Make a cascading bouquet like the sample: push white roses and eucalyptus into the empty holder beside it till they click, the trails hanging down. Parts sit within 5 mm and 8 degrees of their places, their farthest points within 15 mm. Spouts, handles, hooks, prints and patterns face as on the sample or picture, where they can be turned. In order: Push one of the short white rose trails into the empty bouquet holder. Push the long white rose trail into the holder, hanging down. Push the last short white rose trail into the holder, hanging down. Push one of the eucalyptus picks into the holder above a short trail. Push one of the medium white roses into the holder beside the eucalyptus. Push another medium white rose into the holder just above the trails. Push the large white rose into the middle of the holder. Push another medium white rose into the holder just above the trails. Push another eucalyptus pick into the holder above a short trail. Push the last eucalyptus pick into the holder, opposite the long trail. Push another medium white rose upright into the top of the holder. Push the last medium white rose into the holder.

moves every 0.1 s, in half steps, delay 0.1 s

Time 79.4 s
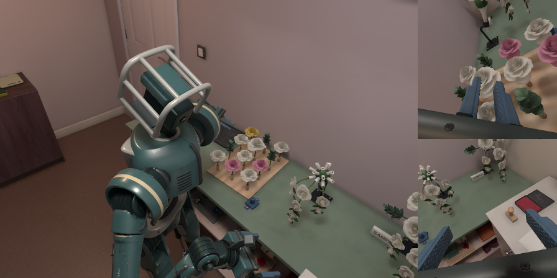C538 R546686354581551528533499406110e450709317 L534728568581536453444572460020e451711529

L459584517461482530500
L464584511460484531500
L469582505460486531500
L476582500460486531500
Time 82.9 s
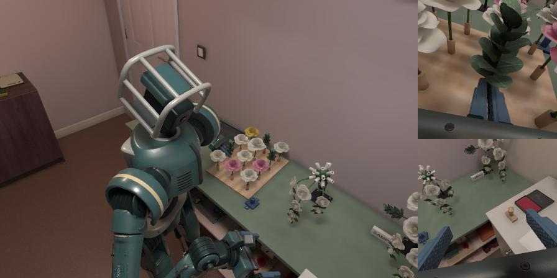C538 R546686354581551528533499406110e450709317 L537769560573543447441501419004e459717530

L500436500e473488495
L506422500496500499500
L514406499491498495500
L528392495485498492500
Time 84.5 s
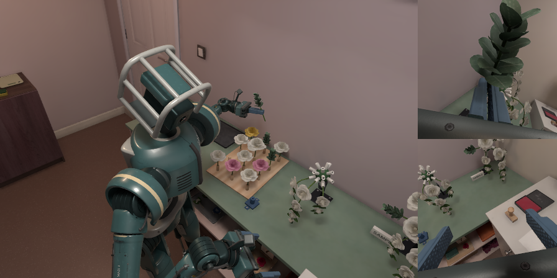C538 R546686354581551528533499406110e450709317 L573686546589488456455485412004e463717533

L596440445499468467500
L597452441504464469500
L595462437507464471500
L593474430511466475500
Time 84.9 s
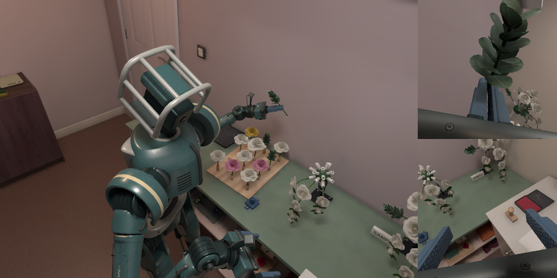C538 R546686354581551528533499406110e450709317 L596671533591463481477492403004e482725530

L593482424516466479500
L591492417519468485500
L589502413522472493500e603468528
L587512409526476501500e605466517
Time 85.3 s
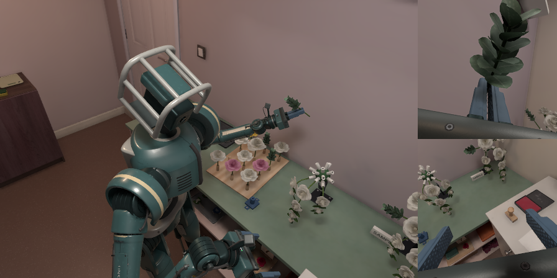C538 R546686354581551528533499406110e450709317 L612667520587450496497502400004e497724533

L586518405529482509500e603466507
L580526400533486520500e598458506
L574532397534490527500e597448505
L567538399535494536500e591442502
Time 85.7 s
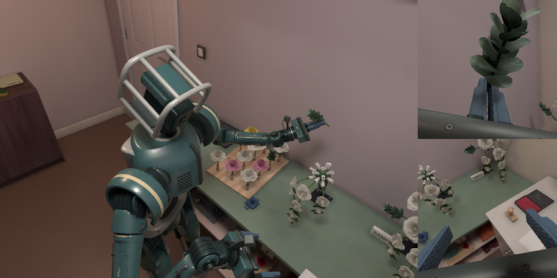C538 R546686354581551528533499406110e450709317 L629669500589454500510520403004e519717535

L557544404536496544500e585444494
L545548412536496547500e576448486
L534548421533496547500
L524548430530496548500
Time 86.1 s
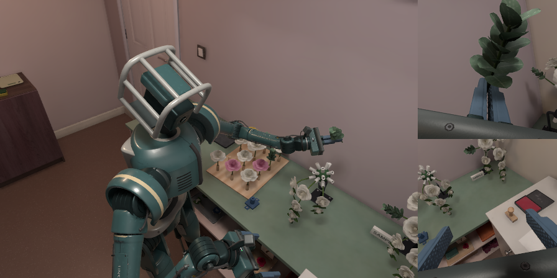C538 R546686354581551528533499406110e450709317 L642679478599485497504548412004e540704531

L515546434529496549500
L509544441530496548500
L501542448529494546500
L495544454529492546500
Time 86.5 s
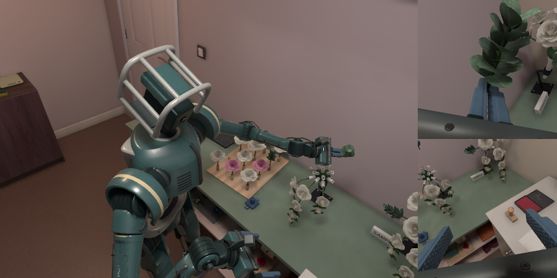C538 R546686354581551528533499406110e450709317 L646688465598520501488564424004e551701520

L491542455529492546500
L487542460527490545500
L483542464528490543500
L482542469531490543500e533474425
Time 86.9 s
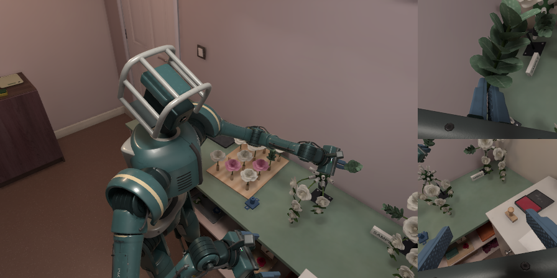C538 R546686354581551528533499406110e450709317 L644698456586549515470572437004e560698504

L481542470531488543500
L480542474530488542500
L480544477530490542500
L486544488525490535500
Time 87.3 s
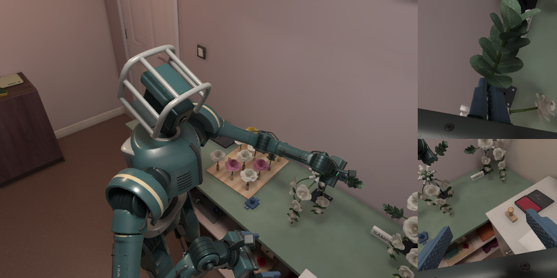C538 R546686354581551528533499406110e450709317 L640707450565567535451572451004e565693488

L494544498520492528500
L503536508512496516500
L511524512
L508514509
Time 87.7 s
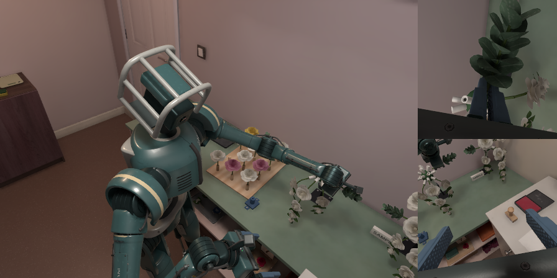C538 R546686354581551528533499406110e450709317 L639715450551572547441569457004e565691481

hold
hold
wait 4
L502500501
hold
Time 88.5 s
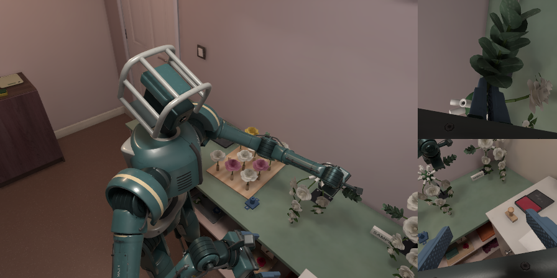C538 R546686354581551528533499406110e450709317 L640717451551572546441569457004e565692481

hold
hold
L508508499
L518516500
L520518501
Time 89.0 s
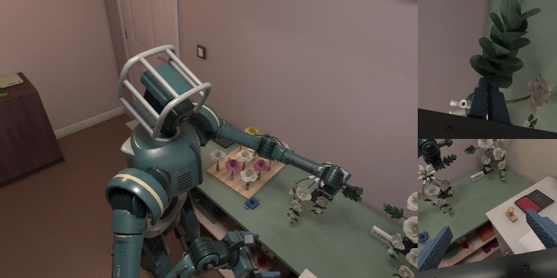C538 R546686354581551528533499406110e450709317 L641717451551572546441569457004e565692481

L519518503
L513514503
L507508504
L502506507
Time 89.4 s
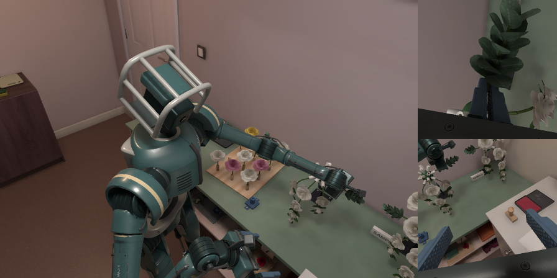C538 R546686354581551528533499406110e450709317 L645721452551572546441569457004e565691479

L495506512
L493504518
L493504520
L493506520
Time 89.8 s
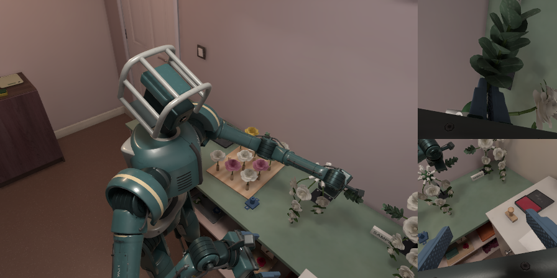C538 R546686354581551528533499406110e450709317 L644722455551572546441569457004e565693483

L491506519
L491504519
L493504520
L490506526
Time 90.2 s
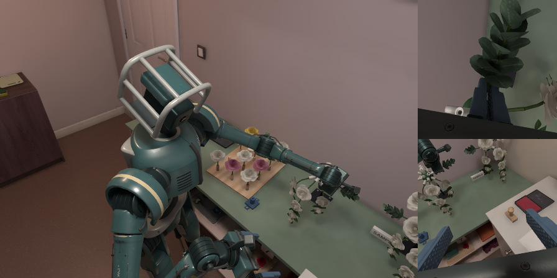C538 R546686354581551528533499406110e450709317 L642723459551572546441569457004e564695487

L488508529
L486508531
hold
L488508529
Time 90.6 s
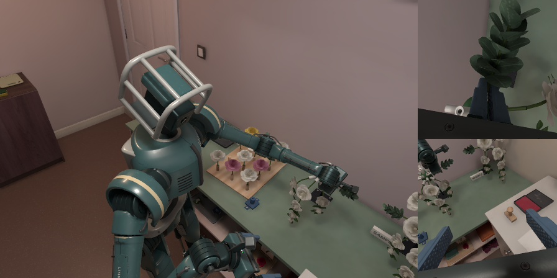C538 R546686353581551528533500406110e450709317 L642723459553572545442569458004e564695489

hold
L489508528
L494504513502498501500
L500500500500500500516
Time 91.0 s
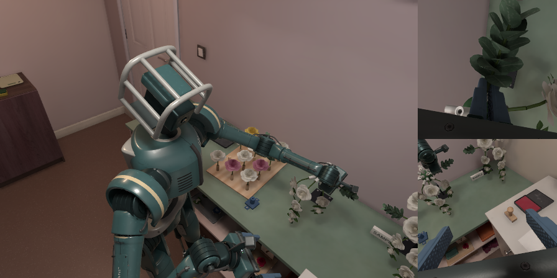C538 R546686353581551529533500406110e450709317 L642723459553572545442569458004e564695489

L501498498
hold
hold
hold
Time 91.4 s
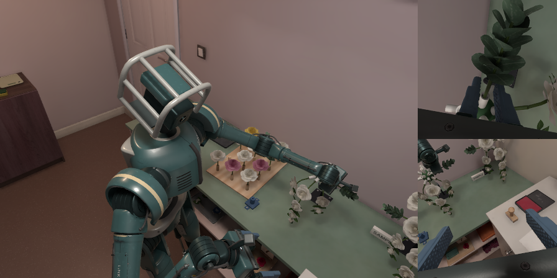C538 R546686354581551529534499406110e450709317 L643723459553572545442569458020e564695488

hold
hold
hold
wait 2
Le505488507
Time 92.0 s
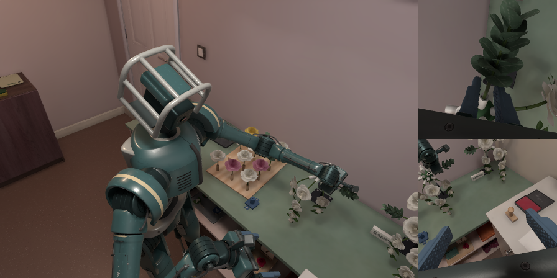C538 R546686354581551528533499406110e450709317 L643723459553572545442569458020e564695488

Le509480511
Le509478511
L494490495
L483476486
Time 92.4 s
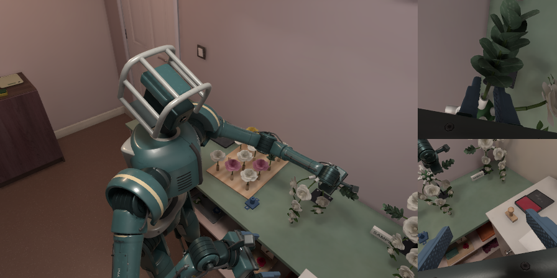C538 R546686354581551528533499406110e450708317 L642722458553572545442569458020e565691490

L473464476498500499500
L470458471498502496500
L469462465489506488500
L472470459480510477500
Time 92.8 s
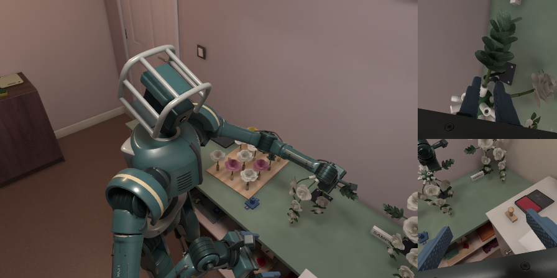C538 R546686354581551528533499406110e450709317 L636714452557571541444570457020e565691490

L466490451470510471500
L455512439460510473500e480538533
L437536435457504486500
L422554432455496500500
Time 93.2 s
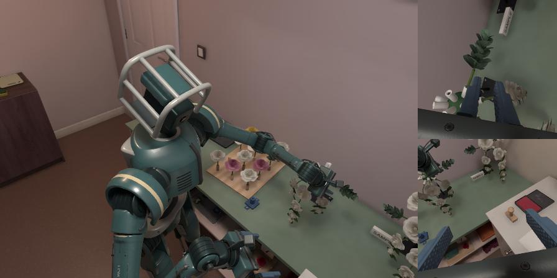C538 R546686354581551528534499406110e450709317 L628714442571567522453568444020e562696495

L413570435454488513500
L411580444456484520500
L415588460458480524500
L423590475459476523500
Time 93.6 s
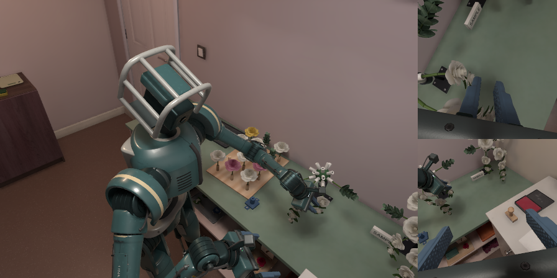C538 R546686354581551528533499406110e450709317 L607732428560580502455536418020e552712494

L430592498460472518500
L435592523461468511500
L440584551467460501500
L438572571477454490500
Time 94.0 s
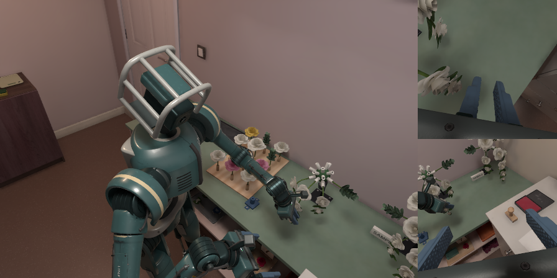C538 R546686354581551528534499406110e450709317 L593751433555583492475508404020e537725503

L433556582488452484500
L430544590494452479500
L428532591500454476500
L425526592504454474500
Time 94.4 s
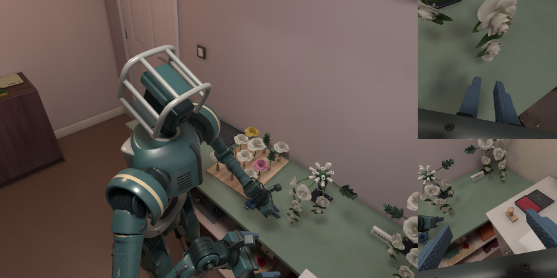C538 R546686354581551528534499406110e450709317 L578760451566575508510502400020e518730516

L423520592507452474500
L423518592508452475500
L423514592511452475500
L423514592512454474500
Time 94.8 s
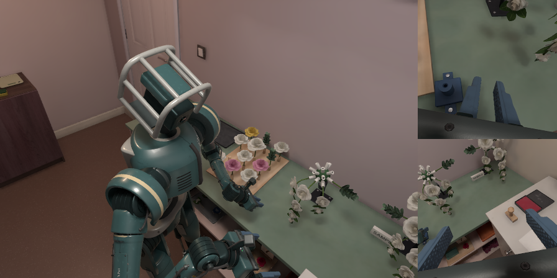C538 R546686354581551528533499406110e450709317 L562764471571561536544502410020e501731522

L423514595512454474500
L427514593514456475500e428494509
L445512582511464481500e439494506
L468514565509474487500e452494503
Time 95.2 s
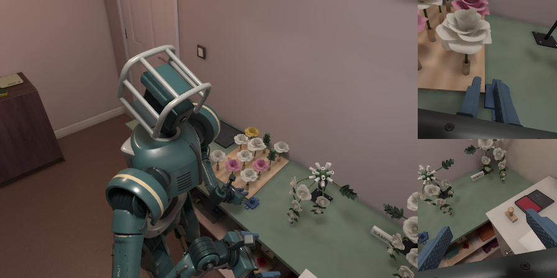C538 R546686354581551528533499406110e450709317 L548767488566546559567499426020e490730524

L492514546507484492500e470496501
L509512529503494497500e483496501
L511508515e493498502
Le497500500
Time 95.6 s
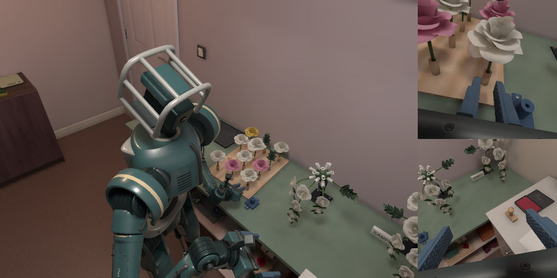C538 R546686354581551528533499406110e450709317 L548769497562540567574498433020e482729525

hold
hold
L509504508e491498498
L520506517e484498497
L526508525499500502500
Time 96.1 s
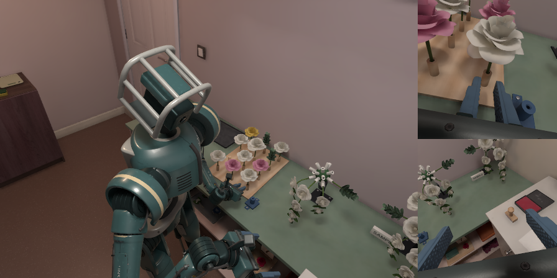C538 R546686354581551528533499406110e450709317 L549770498562541567574498433020e480729525

L530510529
L529510531
L526508528
L520506523
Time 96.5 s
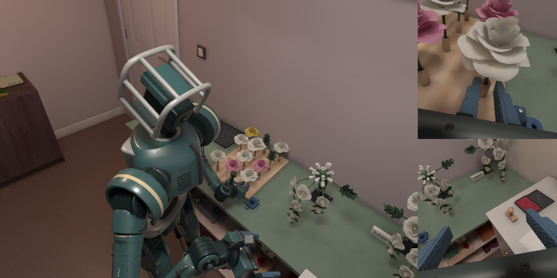C538 R546686354581551528533499406110e450709317 L554771504562541567574498433020e482728527

L514504515
L509502508
hold
L500500500
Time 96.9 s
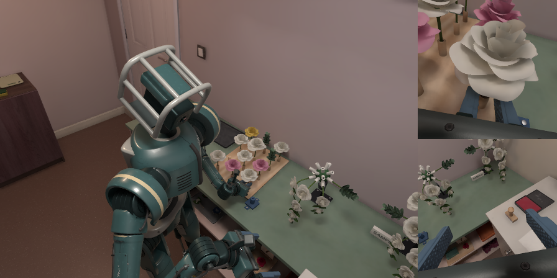C538 R546686354581551528533499406110e450709317 L558772507562541567574498432020e483727528

L498500499500500500480
hold
hold
hold
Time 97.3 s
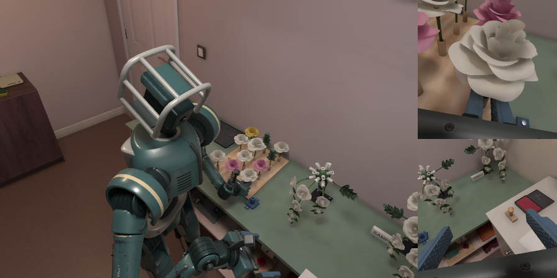C538 R546686354581551528533499406110e450709317 L558772507562541567574498433006e483727528

L500500500
hold
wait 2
L500482500
L500462500
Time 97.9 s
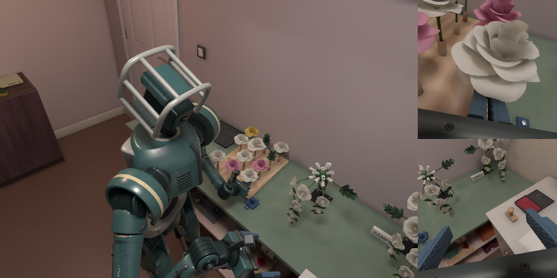C538 R546686354581551528533499406110e450709317 L558771507562541567574498432004e483727529

L500448500
L500442500
L505436497501502498500e490496505
L514432493503506500500e478502492
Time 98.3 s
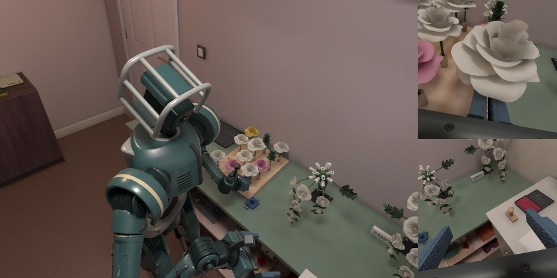C538 R546686354581551528533499406110e450709317 L558759507563541566573498432004e482725531

L537426485507516498500e492506491
L566418473511528496500
L587420464513536498500
L595426461514538499500
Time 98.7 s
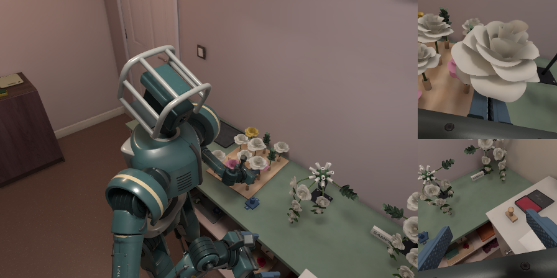C538 R546686354581551528533499406110e450709317 L570742501574536556560502420004e486725531

L598432458514538502500e582486519
L599434456514538505500e589482517
L598434455513538509500e591480511
L593434454511536512500e590480504
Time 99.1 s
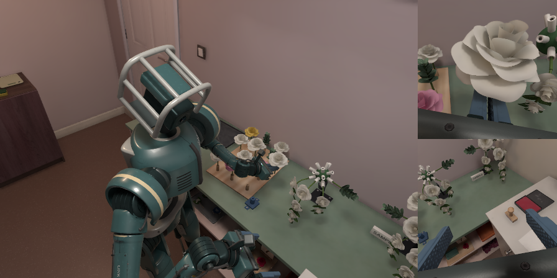C538 R546686354581551528533499406110e450709317 L591728492586534538535514407004e505722534

L583426448508538515500e589474501
L574420443508538515500e590470494
L567424436511532518500e600474471
L568432432517524523500
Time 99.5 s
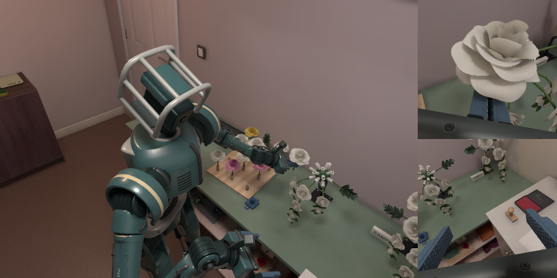C538 R546686354581551528533499406110e450709317 L607712480589541518509523403004e525717531

L573442431524516527500
L579448431529508528500
L582458433530504526500
L580466442530504526500
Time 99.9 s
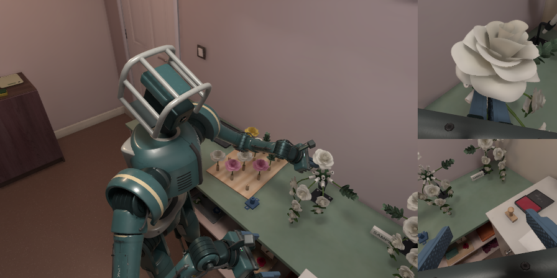C538 R546686354581551528533499406110e450709317 L624702466581555522495543410004e549710510

L568484461523502520500
L553498482515500510500
L538512499507500504500
L526516507
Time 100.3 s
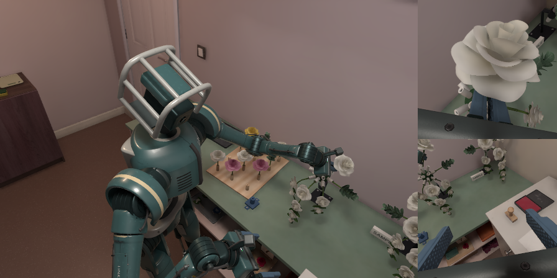C538 R546686354581551528533499406110e450709317 L636701461575560529490553416004e558704499

L513512506
hold
hold
hold
L513504501
